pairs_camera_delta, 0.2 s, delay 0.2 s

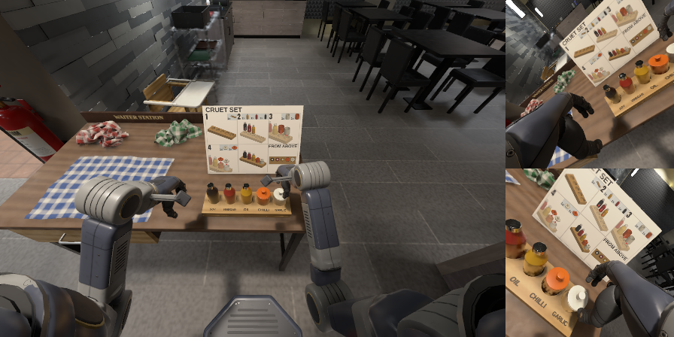R 109 71 661, -1 66 75, -13 -75 65, 50, tips 15 14 125, 23 80 125, 6 79 125, -10 41 66, -22 39 59. L -219 104 531, 0 66 75, -1 75 -66, 50, tips 14 -14 124, 24 -79 126, 7 -79 125, -10 -40 66, -22 -39 60. Base. Head 0 49. Camera 1460, 0 -66 -75

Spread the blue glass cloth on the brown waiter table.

R: position x=+20 y=-20 z=-53 rotation rx=+0.0 ry=+0.7 rz=+0.7 grip=+1 thumb thumb_x=+0 thumb_y=+0 thumb_z=+0 index index_x=+0 index_y=+0 index_z=+0 middle middle_x=+0 middle_y=+0 middle_z=+0 ring ring_x=+0 ring_y=+0 ring_z=+0 little little_x=+1 little_y=+0 little_z=+0 | L: position x=+0 y=+2 z=+2 grip=+1 thumb thumb_x=+0 thumb_y=+0 thumb_z=+0 index index_x=+0 index_y=+0 index_z=+0 middle middle_x=+0 middle_y=+0 middle_z=+0 ring ring_x=+0 ring_y=+0 ring_z=+0 little little_x=+1 little_y=+0 little_z=+0 | base forward=+0 left=+0 turn_left=+0.0 | head pan=+0.1 tilt=+0.0
